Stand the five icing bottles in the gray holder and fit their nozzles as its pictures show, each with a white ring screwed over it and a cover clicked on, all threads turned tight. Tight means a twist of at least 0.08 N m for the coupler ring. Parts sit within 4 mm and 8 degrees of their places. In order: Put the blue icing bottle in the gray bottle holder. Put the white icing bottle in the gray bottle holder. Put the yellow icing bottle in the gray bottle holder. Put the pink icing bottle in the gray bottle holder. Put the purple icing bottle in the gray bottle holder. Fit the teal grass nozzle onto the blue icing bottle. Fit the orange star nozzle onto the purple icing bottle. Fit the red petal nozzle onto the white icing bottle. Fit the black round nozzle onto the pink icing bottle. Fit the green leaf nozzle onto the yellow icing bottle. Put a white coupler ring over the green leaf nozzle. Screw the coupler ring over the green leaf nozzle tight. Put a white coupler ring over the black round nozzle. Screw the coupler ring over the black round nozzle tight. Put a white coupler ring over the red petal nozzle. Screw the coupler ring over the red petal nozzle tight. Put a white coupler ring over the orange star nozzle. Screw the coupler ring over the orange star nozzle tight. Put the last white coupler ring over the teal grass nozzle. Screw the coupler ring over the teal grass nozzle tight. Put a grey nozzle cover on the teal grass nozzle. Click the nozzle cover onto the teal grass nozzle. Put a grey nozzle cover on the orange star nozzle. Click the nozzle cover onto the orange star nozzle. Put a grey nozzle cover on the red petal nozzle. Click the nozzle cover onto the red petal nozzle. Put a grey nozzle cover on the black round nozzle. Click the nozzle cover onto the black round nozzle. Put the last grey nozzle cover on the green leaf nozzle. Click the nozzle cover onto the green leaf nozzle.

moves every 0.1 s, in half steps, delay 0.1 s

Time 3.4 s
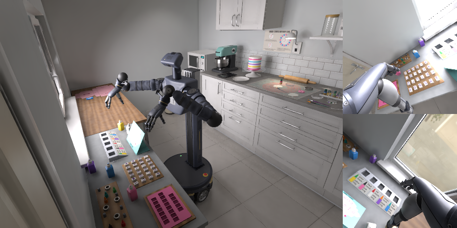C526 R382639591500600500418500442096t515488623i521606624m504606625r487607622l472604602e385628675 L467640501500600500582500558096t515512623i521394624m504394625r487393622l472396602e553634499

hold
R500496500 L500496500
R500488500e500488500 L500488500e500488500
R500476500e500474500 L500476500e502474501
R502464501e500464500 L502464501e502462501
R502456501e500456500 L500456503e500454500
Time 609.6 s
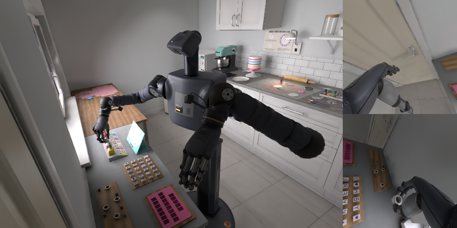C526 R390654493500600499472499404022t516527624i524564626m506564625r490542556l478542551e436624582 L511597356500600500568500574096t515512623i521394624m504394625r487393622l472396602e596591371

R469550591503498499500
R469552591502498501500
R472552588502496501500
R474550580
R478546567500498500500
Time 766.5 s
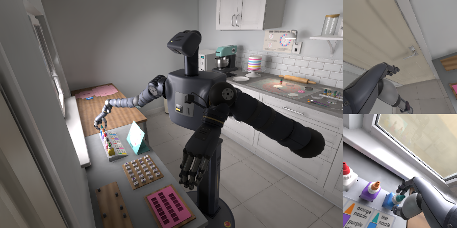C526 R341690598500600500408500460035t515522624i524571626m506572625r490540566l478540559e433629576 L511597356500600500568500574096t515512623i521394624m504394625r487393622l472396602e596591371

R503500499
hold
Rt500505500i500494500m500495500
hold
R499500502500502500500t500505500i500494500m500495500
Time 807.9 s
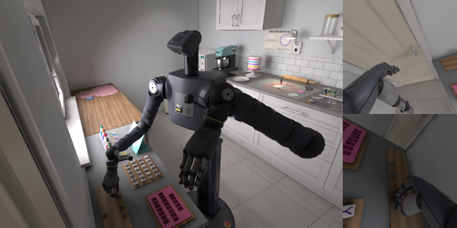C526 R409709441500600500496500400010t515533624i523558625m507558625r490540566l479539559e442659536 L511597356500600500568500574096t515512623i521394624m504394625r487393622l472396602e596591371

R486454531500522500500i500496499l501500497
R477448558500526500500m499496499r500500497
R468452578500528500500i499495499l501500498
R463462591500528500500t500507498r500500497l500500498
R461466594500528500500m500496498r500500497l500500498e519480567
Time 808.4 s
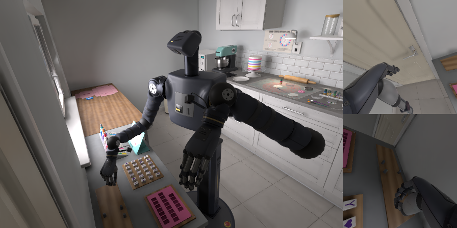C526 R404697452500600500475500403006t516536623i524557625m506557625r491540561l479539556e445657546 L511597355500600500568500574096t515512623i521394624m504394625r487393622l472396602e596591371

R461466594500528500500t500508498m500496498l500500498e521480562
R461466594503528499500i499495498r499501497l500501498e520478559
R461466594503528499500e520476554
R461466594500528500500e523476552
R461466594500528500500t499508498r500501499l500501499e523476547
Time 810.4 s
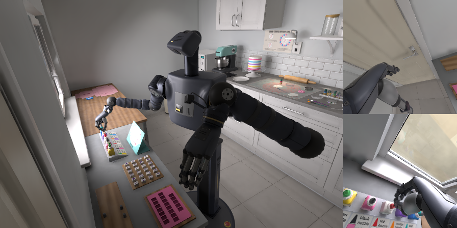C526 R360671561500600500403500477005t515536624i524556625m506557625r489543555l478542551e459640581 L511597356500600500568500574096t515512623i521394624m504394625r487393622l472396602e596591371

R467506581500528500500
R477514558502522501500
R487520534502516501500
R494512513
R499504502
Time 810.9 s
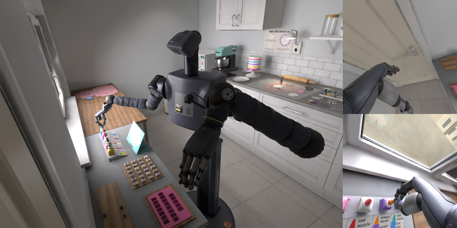C526 R352674580500600499400500499005t515536624i524555625m506556625r489543555l478542551e454638581 L511597356500600500568500574096t515512623i521394624m504394625r487393622l472396602e596591371

hold
hold
R500510500501500507500
R500518500501500513500
R501522498500500511500
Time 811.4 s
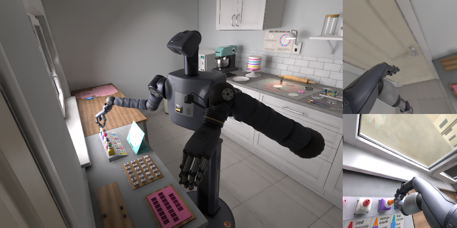C526 R351676580497600500400497500005t515536624i524555625m506556625r489543555l478542551e455639580 L511597356500600500568500574096t515512623i521394624m504394625r487393622l472396602e596591371

R501522498
R500520500
R500516500
R500512500
R500508500
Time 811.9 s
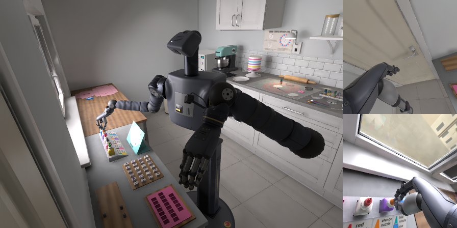C526 R351681580493600500400493500005t515536624i524555625m506556625r489543555l478542551e458642578 L511597356500600500568500574096t515512623i521394624m504394625r487393622l472396602e596591371

hold
hold
Rt500507498i499497499m500496498
R500500500500502500500t500503499i500499499m500499499
R500494500t500499500i500501500m500501500
R500486500500498500500t500498500i500502500m500502500
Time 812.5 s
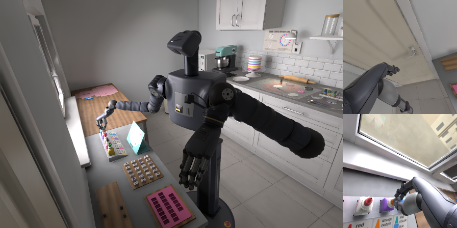C526 R351682580493600500400493500006t515535624i524556625m506557625r489543555l478542551e458643578 L511597356500600500568500574096t515512623i521394624m504394625r487393622l472396602e596591371

R500478500t500497500i500503500m500503500
R500478500
R500486500
Ri500503500m500502500r500499502l500500502
Rr500498506l501498505
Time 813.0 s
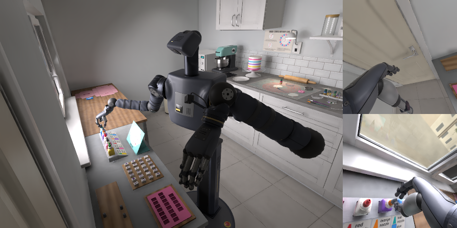C526 R351677580493600500400493500012t515532624i524559625m507560625r489543555l478542551e457641579 L511597356500600500568500574096t515512623i521394624m504394625r487393622l472396602e596591371

Rr500499505l501497506
Rt500504500i500497500m500496500r500499508l501497507
R499498502500502500500
R497498501i500496500m500496500
Rt500504500i500496500m500496500
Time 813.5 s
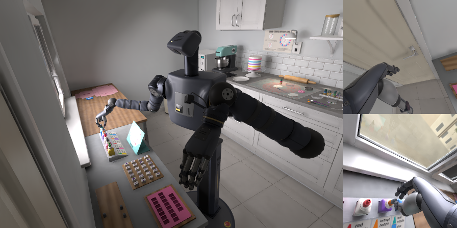C526 R351677580493600500400493500011t515533624i524560625m507560625r490540563l478539558e457641579 L511597356500600500568500574096t515512623i521394624m504394625r487393622l472396602e596591371

Ri500496500m500496500
R500502500500498500500t500503500i500496500m500495500
Rt500503500i500496500m500495500
R500504500t500503500i500496500
R500506500t500504500
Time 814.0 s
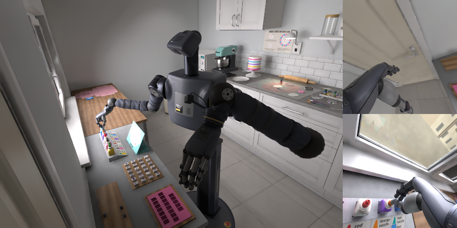C526 R351677580493600500400493500000t515539624i524554625m507552625r490540566l478539560e457641579 L511597356500600500568500574096t515512623i521394624m504394625r487393622l472396602e596591371

R500512500t500503500i499499500
R500520500t500504499i499498500m499497499l500500499
R500528500t501511496i498494498m499494497r500500498l501500498
R502536501t502516493i498491496m499491495r500500497l501500497
R502538501
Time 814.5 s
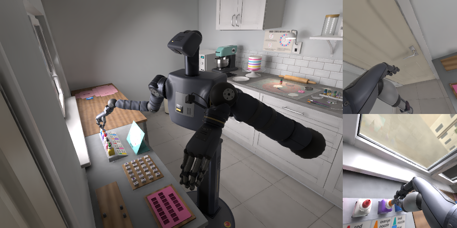C526 R351679580492600500400492500000t515542624i524551626m506551625r490540565l478539559e457642578 L512597355500600500568500574096t515512623i521394624m504394625r487393622l472396602e596591371

R501536503i498493497r500500497l501501497
R502534501t501509497i498495498m500493497r500500497
R501532498t500503499i499497499m500496499l501500498
R500522500r500501498l500501498
R500510500
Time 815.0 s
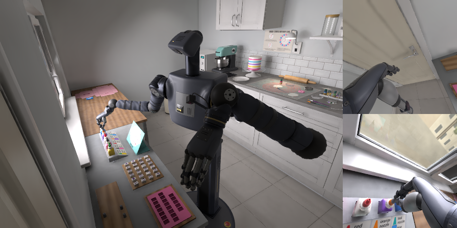C526 R351679580491600501400491500000t516544623i524551625m507550625r490540561l479539555e457642578 L512597355500600500568500574096t515512623i521394624m504394625r487393622l472396602e596591371

R498498499
R498490499t500505499r500500501l500500501
R500490500t500507498
Rt501508498i498496499m499496498r500501500l501500500
Rt501509496i498495498r500501498l500501499
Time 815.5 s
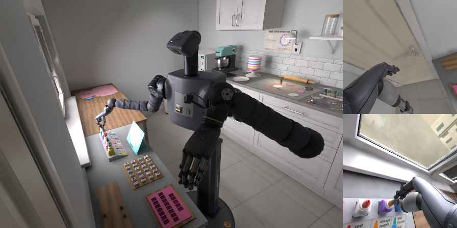C526 R350678580493600500400493500000t515542624i524550625m507550625r490541560l478540555e457641579 L511597356500600500568500574096t515512623i521394624m504394625r487393622l472396602e596591371

Rt501510496m499495497l500501498
Rt501511496i498494498r500501498
Rt501512496i498494498m500494497
R503500499t501510497i499495498m500496498
R504500500t501501499i501505501m500503499r500499503l500500502
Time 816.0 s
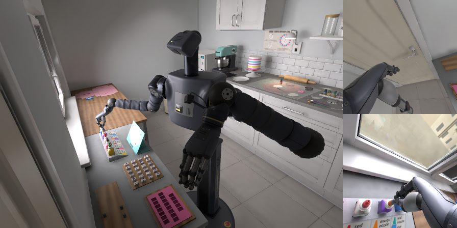C526 R351678580493600500400493500000t515543623i523550626m506549625r490542558l478541553e457641579 L511597356500600500568500574096t515512623i521394624m504394625r487393622l472396602e596591371

R504500500t500491500i501510500m500511500l501498505
R502502501t500486501i502512500m500513501r500498507l500499504
R500506500t499488501i500509499m500510501
R500510500r500499504l500500502
R500514500t500498500
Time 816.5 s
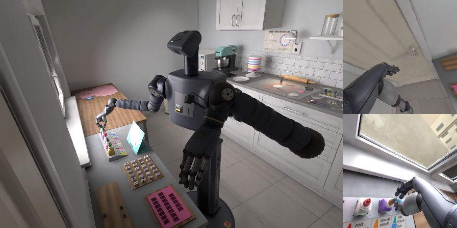C526 R351678580493600500400493500014t515532624i525562625m506562626r490540564l478540557e457642579 L511597356500600500568500574096t515512623i521394624m504394625r487393622l472396602e596591371

R500518500
R500518500l500500501
hold
hold
Rl501499501
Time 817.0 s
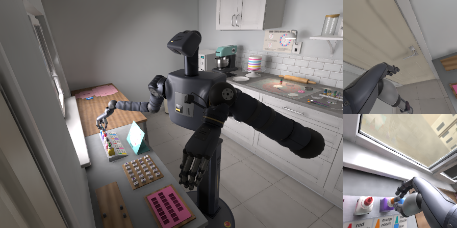C526 R351682580493600500400493500017t515531624i524563625m506563625r490540566l478540559e458643578 L511597356500600500568500574096t515512623i521394624m504394625r487393622l472396602e596591371

hold
Rt500504500i500496500m500495500
R502500501500502500500
Rt500504500i500496500m500495500
R500500500t500504500i500496500m500497500
R500498500500498500500t500501500i499500500m500499500
Rt500505498i499498499m500497498r500500499l500500499
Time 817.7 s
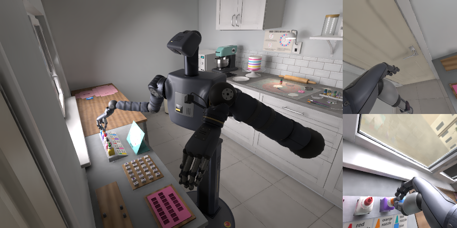C526 R351682580493600500400493501009t515534624i524559625m506558626r490540566l479539560e458643578 L511597356500600500568500574096t515512623i521394624m504394625r487393622l472396602e596591371

R500494500t501509497i499497499m500495498r500500497l500500497
R500488500t501510496i499495498m500495497l501500497
R500486500t501509497m500495498r500500497
Ri499495498r500500497l501501497
R501496498
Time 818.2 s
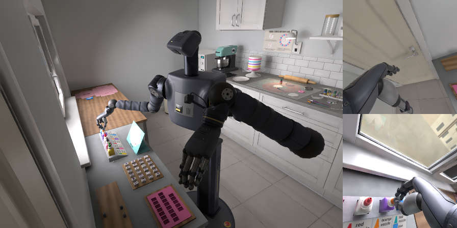C526 R351680580493600500400493500006t515536623i523558625m506556625r490540563l479539557e458642578 L511597356500600500568500574096t515512623i521394624m504394625r487393622l472396602e596591371

Rr500500497
Rr500500497l500500498
hold
R500504500t500504499i500498499m500498499r500500499
R500510500500502500500t501500500i500499500m500499500r500500502l500500501
R500512500t500498500i500502500m500502500r500500502
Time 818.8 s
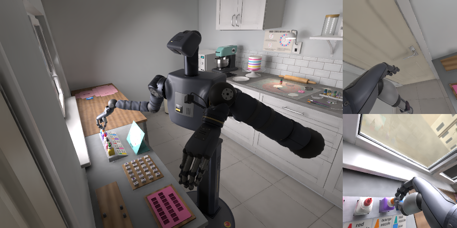C526 R351680580493600500400493500006t515536623i523558625m506556625r491540559l479540553e458642578 L511597356500600500568500574096t515512623i521394624m504394625r487393622l472396602e596591371

Rt500497500i500503500m500503500
R500492500502496501500t500497500i500504500m500504500
R500474500502490501500t500492500i500508500m500511500r500500502l501500502
R504458491500484500500t500492500l500500502
R513450475501480498500i500506500
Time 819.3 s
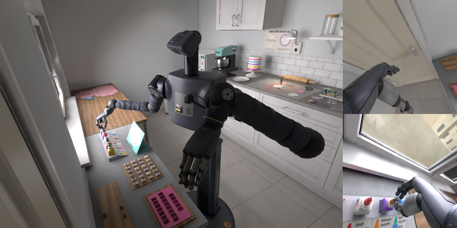C526 R351679580493600500400493497016t515531624i524563625m506562625r491540561l479540555e457641579 L511597356500600500568500574096t515512623i521394624m504394625r487393622l472396602e596591371

R522454450503476499500r500500502l500500502
R533468425501476498500t500498501i500501501
R541482406501476498500r499500502l500500502
R543488401501476498500r499500502l500500502
R543490401501476498500
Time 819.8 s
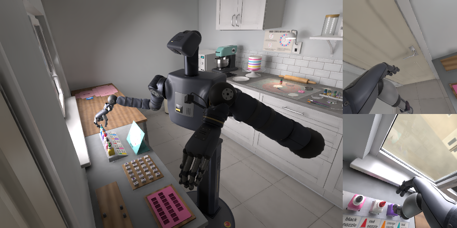C526 R358669564494600501403494476030t515524624i524569626m506569625r491539564l479540558e461640581 L511597356500600500568500574096t515512623i521394624m504394625r487393622l472396602e596591371

R543490401501476498500r500501501
R542492398501476498500r500501501l500499501
R542496398499476497500
R541498400499476497500
R543498401501476498500
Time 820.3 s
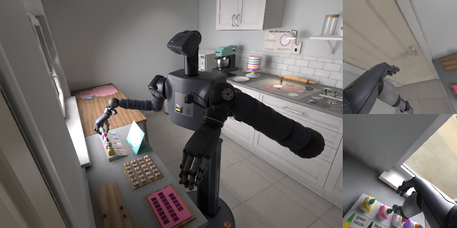C526 R370667536495600501411496454030t515524625i524569626m506569625r490540566l478539560e462642580 L511597356500600500568500574096t515512623i521394624m504394625r487393622l472396602e596591371

R543500401501476498500
R542504398499476497500
R541508400498476499500
R543510401500476500500
R543512401501476498500
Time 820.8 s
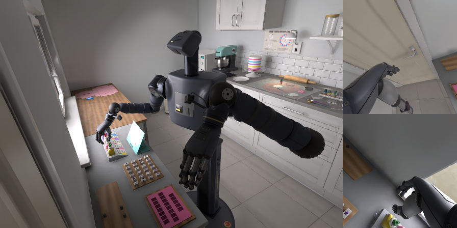C526 R382668508496600500424497435030t515524625i524569626m506569625r490540566l478539560e457643577 L511597356500600500568500574096t515512623i521394624m504394625r487393622l472396602e596591371

R541514400499476497500
R541514400498476499500
R543514401500474500500
R543514401501476498500
R543516401499476497500
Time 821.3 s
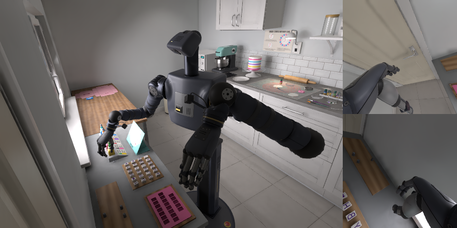C526 R394671480497600501442499419030t515524625i524569626m506569625r490540566l478539560e446647567 L511597356500600500568500574096t515512623i521394624m504394625r487393622l472396602e596591371

R543516401499476497500
R543516401498476499500
R543516401498476499500
R543516401501476498500
R540518402500476500500
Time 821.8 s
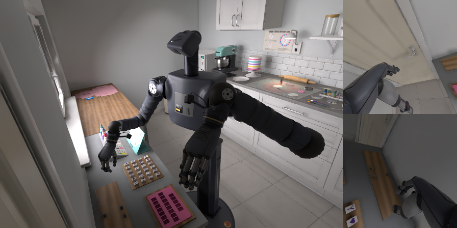C526 R405676455498600500460500409030t515524625i524569626m506569625r490540566l478539560e437653547 L511597356500600500568500574096t515512623i521394624m504394625r487393622l472396602e596591371

R542518403498476499500
R541524406499476497500e505514419
R538536412499476497500
R530552432498476499500
R517566461498476499500
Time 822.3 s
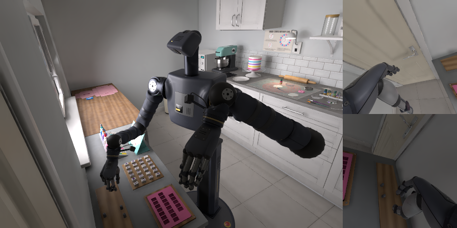C526 R418683426500600501484501401030t515524625i524569626m506569625r490540566l478539560e436657524 L511597356500600500568500574096t515512623i521394624m504394625r487393622l472396602e596591371

R506568485498480499500
R502554496498484499500
R500532500498490499500
R499512502
hold
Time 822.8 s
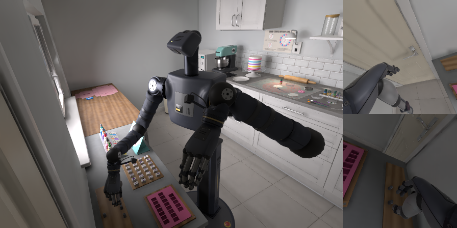C526 R420698420500600500502500400030t515524625i524569626m506569625r490540566l478539560e436657520 L511597356500600500568500574096t515512623i521394624m504394625r487393622l472396602e596591371

hold
hold
R498518499t500506500i500494500m500496501
R498538499
R500542500t500506500i500494500m500495500
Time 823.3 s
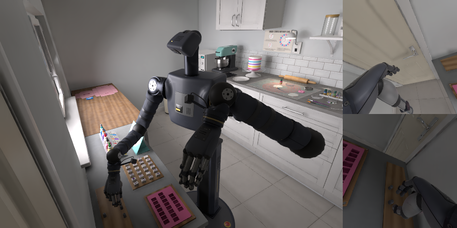C526 R420698420500600500502500400029t515524625i524569626m506569625r490540566l478539560e437658520 L511597356500600500568500574096t515512623i521394624m504394625r487393622l472396602e596591371

R502538501t500505500i500493500m500494500
R502528501t500505500i500494500m500494500
R500518500t500505500i500494500m500494500
R500508500i500498499m500497499
Rt500505498i500496498m500497498r500500499l501500499
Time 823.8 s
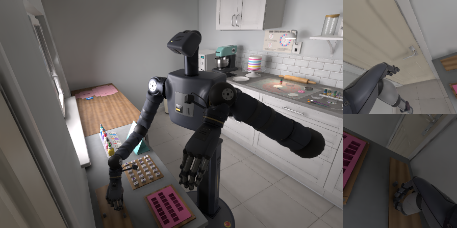C526 R420708420500600500502500400011t515533625i524558626m506560626r490540566l478539560e439659520 L511597356500600500568500574096t515512623i521394624m504394625r487393622l472396602e596591371

Rt500509497i499495498m500496498r500500497l501500497
Rt501512496i499493498m500495498
Rr500500497
R499498502m499495498r500500497l501501497
R499484502500506500500
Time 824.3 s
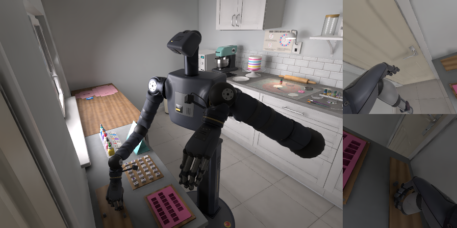C526 R420709420500600500502500400006t515536624i524556625m507558625r490540563l479539557e439659520 L511597356500600500568500574096t515512623i521394624m504394625r487393622l472396602e596591371

R497468507500512500500r500500497
R488456528500518500500r500500497l500500498
R477454553500524500500
R470460574500526500500r500501497l500500498
R464468587500526500500
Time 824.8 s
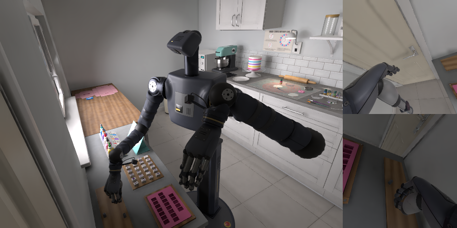C526 R417700426500600500488500401005t515536624i524555625m506557625r490540559l479540554e439659527 L511597355500600500568500574096t515512623i521394624m504394625r487393622l472396602e596591371

R460472592500526500500e508490576
R460474592502526501500t502510497r500501499l500501499e511486575
R462474592503524499500e509482574
R462474592501524498500
R462474592500526500500r499501499l500501499
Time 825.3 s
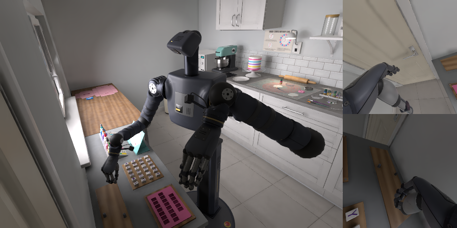C526 R407692451500600500464500407005t515536624i524555625m506557625r490541557l478541552e442655548 L511597355500600500568500574096t515512623i521394624m504394625r487393622l472396602e596591371

R460474592502526501500
R460476592502526501500
R462476592500526500500
R463474591500524500500
R460474592502524501500
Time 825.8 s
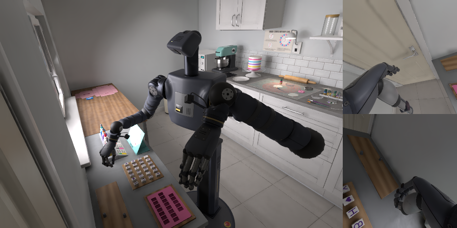C526 R397686474500600500444500417005t515536624i524555625m506557625r490542556l478542551e447647567 L511597356500600500568500574096t515512623i521394624m504394625r487393622l472396602e596591371

R460474592502526501500e531478540
R462474592501526498500
R462476592501526498500
R462476592502526501500
R462476592502526501500
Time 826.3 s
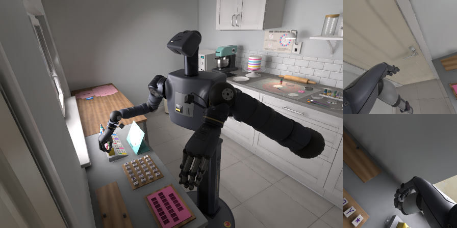C526 R386678500500600499426500433005t515536624i524555625m506557625r490542556l478542551e455640579 L511597356500600500568500574096t515512623i521394624m504394625r487393622l472396602e596591371

R460478592502526501500
R459484594502526501500
R461488594500526500500
R461492594500524500500
R461496594502524501500
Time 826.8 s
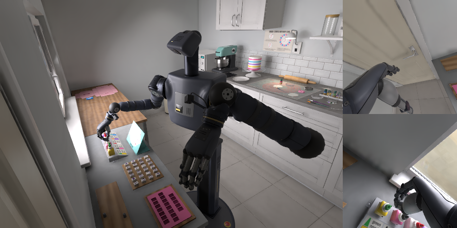C526 R374672529500600500410500456005t515536624i524555625m506557625r490542556l478542551e461637584 L511597356500600500568500574096t515512623i521394624m504394625r487393622l472396602e596591371

R458496595502526501500
R459496594500526500500
R464500587500526500500
R469506576502526501500
R477512553502520501500
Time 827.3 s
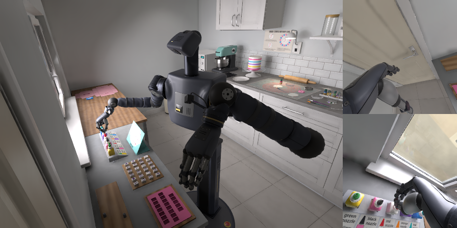C526 R363671555500600499402500479005t515536624i524555625m506557625r490542556l478542551e462635585 L511597356500600500568500574096t515512623i521394624m504394625r487393622l472396602e596591371

R487518529502514501500
R495512511
R499504502500502500500
Ri498493498r500501500
hold
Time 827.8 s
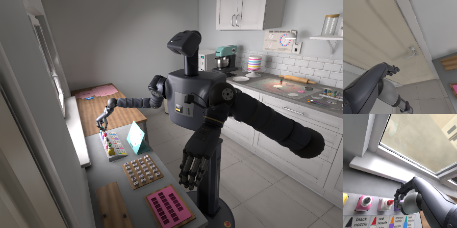C526 R360674563500600500400500491005t515536624i524555625m506557625r490542556l478542551e461636584 L511597356500600500568500574096t515512623i521394624m504394625r487393622l472396602e596591371

R500502500
R503510499499500506500
R505518498499500513500
R504522500500500511500
R503522499
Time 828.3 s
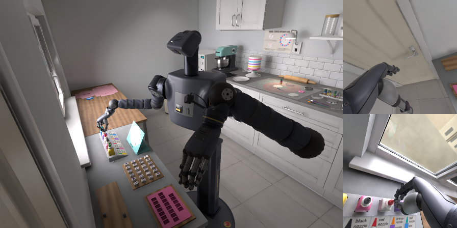C526 R360676563495600499401495491005t515536624i524555626m506557625r490543556l478542551e464638583 L511597356500600500568500574096t515512623i521394624m504394625r487393622l472396602e596591371

R500520500
R498516499m501497499
R500512500
R500508500
hold
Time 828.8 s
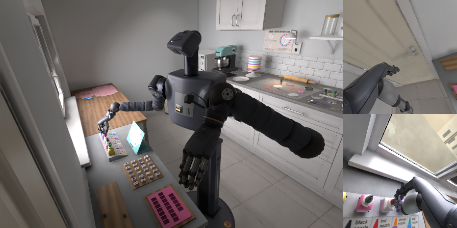C526 R360681563494600499401493491005t515536624i524555626m507558625r490543556l478542551e466640582 L511597356500600500568500574096t515512623i521394624m504394625r487393622l472396602e596591371

hold
hold
Rt502509497i498494498
hold
Rt501505499i499497499m500498500
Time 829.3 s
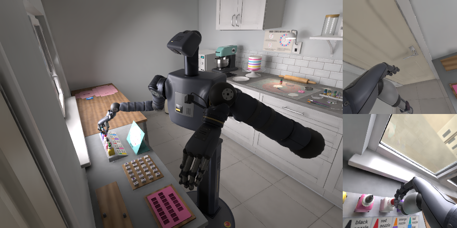C526 R360681563493600499401493491005t515536624i524555626m507558625r490543556l478542551e465641582 L511597356500600500568500574096t515512623i521394624m504394625r487393622l472396602e596591371

R500502500500502500500t500501500i501500500m500499500
R500498500t500499500i501501500m500502500
R500490500500500500500t500498500i500503500m500503500
R500484500500498500500t500496500i500504500m500504500
R500478500m500503500
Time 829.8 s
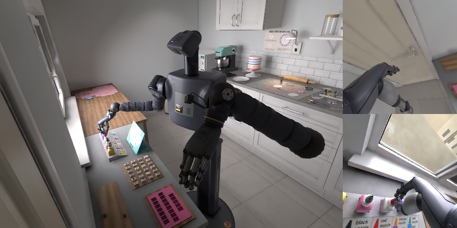C526 R360681562493600499401493491009t515534624i524557626m507560626r490543556l478542551e466641582 L511597356500600500568500574096t515512623i521394624m504394625r487393622l472396602e596591371

R500480500t500499500i500504500r500499502l500499501
R500490500r500497503l500499504
Rr500498506l500499503
Rr500500504l501499505
Rt500499500r500500503
